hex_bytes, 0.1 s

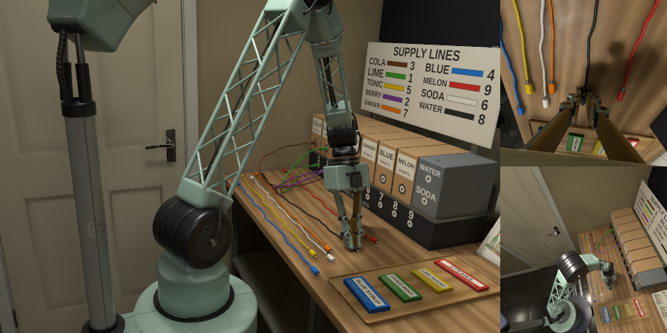R 337 610 1114, 12 94 -32, 94 0 35, 15. Base. Camera 638, 1 32 95, 100 -2 0

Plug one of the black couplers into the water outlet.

7C980076A800800800FFF800800800
